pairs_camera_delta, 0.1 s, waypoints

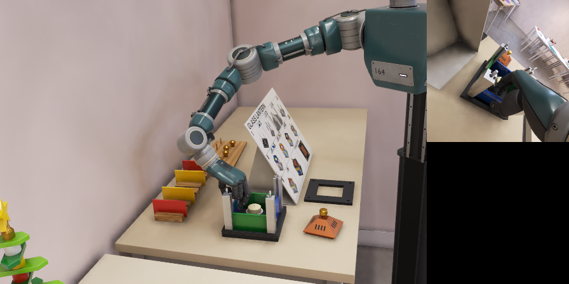R 64 174 1318, 11 93 35, 95 1 -32, 20, tips 15 29 125, 23 64 126, 6 64 126, -10 40 66, -22 39 59. Base. Camera 714, -9 -93 -36

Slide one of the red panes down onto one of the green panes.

position x=-2 y=-14 z=-5 rotation rx=+0.0 ry=+0.2 rz=-0.3 grip=-1 thumb thumb_x=+0 thumb_y=+0 thumb_z=+0 index index_x=+0 index_y=+0 index_z=+0 middle middle_x=+0 middle_y=+0 middle_z=+0 ring ring_x=+0 ring_y=+1 ring_z=-1 little little_x=+1 little_y=+1 little_z=+0 | base forward=+0 left=+0 turn_left=+0.0
